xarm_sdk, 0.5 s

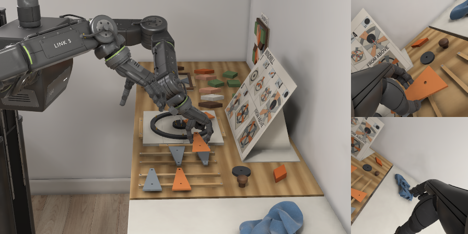R 451 -279 321, 0 0 -100, 100 0 0, 81, tips 13 -10 103, 18 89 104, 3 90 105, -11 90 102, -24 88 86. L 565 22 81, 1 -1 -100, -96 -26 -1, 30, tips 12 -17 104, 20 -61 105, 5 -58 105, -8 -34 48, -18 -33 44. Base. Camera 693 -1381 787, -13 90 -41, 99 15 1
right.set_servo_cartesian([450.9, -279.1, 320.5, 180.0, -0.2, 90.1])
right.set_gripper_position(850)
right.move_thumb(12.6, -10.4, 103.3)
right.move_index(17.7, 89.0, 104.3)
right.move_middle(3.3, 89.6, 105.3)
right.move_ring(-10.5, 89.9, 102.2)
right.move_little(-23.7, 87.8, 85.8)
left.set_servo_cartesian([565.2, 22.2, 81.4, -179.6, -0.7, -74.7])
left.set_gripper_position(314)
left.move_thumb(12.5, -17.1, 104.2)
left.move_index(20.1, -60.5, 105.3)
left.move_middle(5.1, -58.4, 104.8)
left.move_ring(-8.3, -34.3, 48.2)
left.move_little(-17.7, -33.4, 44.0)
base.move(0.0, 0.0, 0.0)

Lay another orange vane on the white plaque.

right.set_servo_cartesian([450.9, -279.1, 320.7, 180.0, -0.1, 90.1])
right.move_thumb(12.5, -10.3, 103.3)
left.set_servo_cartesian([513.5, 140.6, 76.3, -180.2, -0.2, -77.2])
left.set_gripper_position(161)
left.move_thumb(13.7, -30.7, 101.6)
left.move_index(19.5, -53.3, 104.3)
left.move_middle(5.5, -52.6, 103.0)
left.move_ring(-8.8, -35.3, 47.0)
left.move_little(-18.0, -34.9, 42.7)
